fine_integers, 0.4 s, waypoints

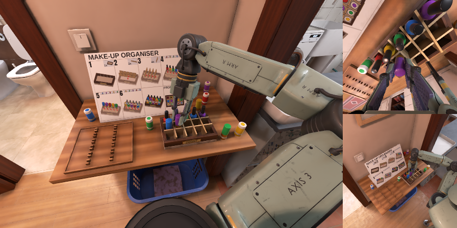R 605 -22 103, -22 14 -97, -54 -84 0, 24. Base. Camera 238 1 476, 72 1 -70, 1 -100 0
60510,-2200,10290,-29216,8615,3849,2435,0,0,0

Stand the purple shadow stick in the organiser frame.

60499,-2165,8752,-29213,8619,3819,1634,-9,6,1
